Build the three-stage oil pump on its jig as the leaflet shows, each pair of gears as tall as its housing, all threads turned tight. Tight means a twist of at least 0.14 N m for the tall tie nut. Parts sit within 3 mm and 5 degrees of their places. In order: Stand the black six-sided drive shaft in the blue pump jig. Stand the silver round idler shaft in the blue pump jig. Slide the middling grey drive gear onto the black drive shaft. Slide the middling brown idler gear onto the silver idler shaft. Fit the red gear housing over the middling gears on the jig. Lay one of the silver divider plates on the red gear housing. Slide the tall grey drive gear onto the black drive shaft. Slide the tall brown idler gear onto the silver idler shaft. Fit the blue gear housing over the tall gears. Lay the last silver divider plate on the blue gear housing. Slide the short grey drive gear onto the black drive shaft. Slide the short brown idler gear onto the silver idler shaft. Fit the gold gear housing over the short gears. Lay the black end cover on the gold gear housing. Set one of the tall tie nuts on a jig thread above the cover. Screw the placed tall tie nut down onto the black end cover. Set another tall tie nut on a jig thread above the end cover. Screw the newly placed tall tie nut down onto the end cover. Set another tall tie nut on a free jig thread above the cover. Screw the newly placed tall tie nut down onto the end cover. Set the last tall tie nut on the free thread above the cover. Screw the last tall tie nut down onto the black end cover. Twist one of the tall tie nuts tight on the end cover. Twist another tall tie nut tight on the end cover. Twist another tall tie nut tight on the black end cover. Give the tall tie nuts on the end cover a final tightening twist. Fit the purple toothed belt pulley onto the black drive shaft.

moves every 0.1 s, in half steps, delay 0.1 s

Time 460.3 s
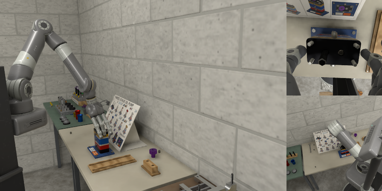C512 R435624614519598509545500411120t500427676i530607671m500570678r470607671e362478617

R500496500i500513490r500512491
R500480500i500510492r500509492
R500464500t500499500r500506495
R500456500i500504497
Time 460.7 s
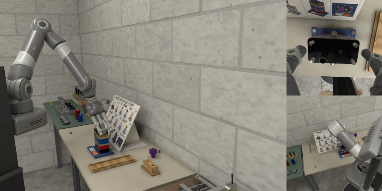C512 R435622614519598509545500411122t500427676i530621660m500571678r470621660e361477616

R500460500
R500476500
Ri500501499
hold
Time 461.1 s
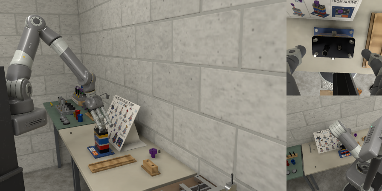C512 R434614614519598509545500411122t500426676i530623658m500571678r470624657e356473612

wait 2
Rt500497500m500503500
Rt500492502m500509501
Rt500487501m500515500
Rt500485500m500515500
